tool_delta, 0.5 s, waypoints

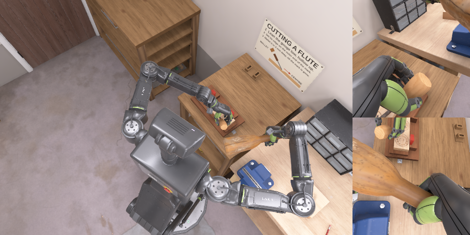R 422 1203 405, -10 90 -43, -16 41 90, 0, tips 14 49 120, 21 45 123, 4 44 123, -12 47 122, -27 48 108. L 227 1290 555, 5 92 -40, -100 3 -5, 32, tips 15 -21 124, 21 -69 126, 4 -68 125, -12 -64 121, -28 -64 110. Base. Camera 2278, -2 91 42, 100 2 0

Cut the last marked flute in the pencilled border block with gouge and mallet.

R501499498500502499500t509530481i496468477m502491494l500501500 L496500505500500500485t502462485i499523493m500510497r501505499 B500500500
